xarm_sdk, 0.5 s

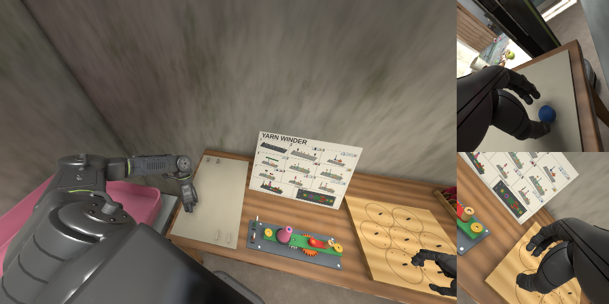R 403 -370 213, 1 0 -100, 91 43 1, 33, tips 12 16 104, 20 62 105, 5 62 105, -9 34 55, -18 33 50. L 303 345 43, -1 -1 -100, 68 73 -1, 34, tips 13 -16 105, 20 -62 106, 5 -63 105, -8 -34 55, -18 -33 50. Base. Camera 123 39 700, 61 34 -72, 49 -87 0
right.set_servo_cartesian([403.3, -369.9, 213.4, 179.7, 0.0, 115.2])
right.set_gripper_position(351)
right.move_thumb(12.0, 16.4, 104.0)
right.move_index(19.7, 62.1, 104.9)
right.move_middle(5.3, 62.4, 104.9)
right.move_ring(-8.7, 34.0, 55.4)
right.move_little(-18.2, 33.0, 50.0)
left.set_servo_cartesian([303.0, 344.7, 42.6, -179.6, 0.0, 136.8])
left.set_gripper_position(359)
left.move_thumb(12.6, -15.8, 104.9)
left.move_index(20.3, -62.4, 105.7)
left.move_middle(5.4, -62.6, 105.1)
left.move_ring(-8.0, -33.8, 55.3)
left.move_little(-18.0, -32.7, 49.8)
base.move(0.0, 0.0, 0.0)

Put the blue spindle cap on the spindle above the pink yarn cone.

right.set_servo_cartesian([403.4, -370.1, 213.3, 179.7, 0.0, 115.2])
right.set_gripper_position(353)
right.move_thumb(12.1, 16.6, 104.0)
right.move_index(19.6, 62.1, 104.9)
right.move_middle(5.3, 62.4, 104.8)
right.move_ring(-8.8, 33.8, 54.6)
right.move_little(-17.9, 33.0, 50.1)
left.set_servo_cartesian([301.9, 343.6, 39.4, -179.6, 0.0, 136.8])
left.set_gripper_position(357)
left.move_thumb(12.7, -15.9, 105.0)
left.move_middle(5.4, -62.2, 105.4)
left.move_ring(-8.0, -34.0, 55.5)
left.move_little(-17.8, -32.8, 49.9)
